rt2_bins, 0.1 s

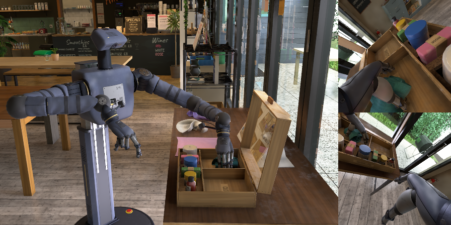R 484 -209 183, 0 0 -100, 97 26 0, 96, tips 15 -12 123, 24 104 125, 6 107 125, -10 40 67, -21 39 60. L 658 195 32, 0 0 -100, -67 74 0, 96, tips 15 10 124, 21 -103 125, 4 -103 126, -13 -104 122, -28 -103 103. Base. Camera 1518 -971 743, -68 67 -30, 70 71 -2

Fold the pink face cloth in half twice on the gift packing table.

0 128 128 128 128 128 128 0 128 128 128 128 128 128 128 128 128 128 128 128 128 128 128 128 128 136 128 128 128 0 128 128 128 128 128 128 128 128 128 128 128 128 128 128 128 128 128 128
